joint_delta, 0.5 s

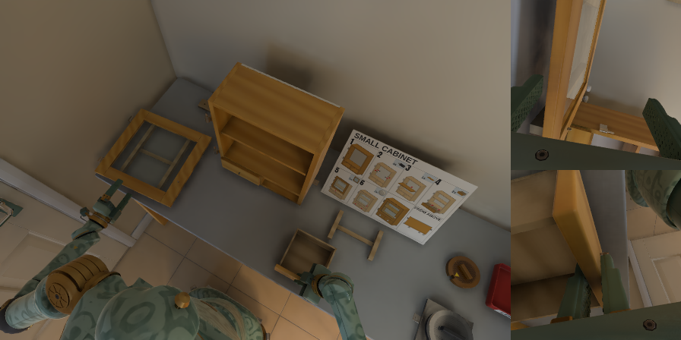R joints 26 54 -41 115 99 -87 -26, 369 -206 59, -1 46 -89, -100 -2 0, 12. L joints -44 33 22 102 16 24 -76, 321 514 78, 99 9 -13, 13 1 99, 103. Torso joints 358. Base. Camera 207 -136 1181, 36 21 -91, 50 -86 -1

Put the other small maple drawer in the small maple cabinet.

R546496485526525463555488 L501501499499500500500500 B500500500
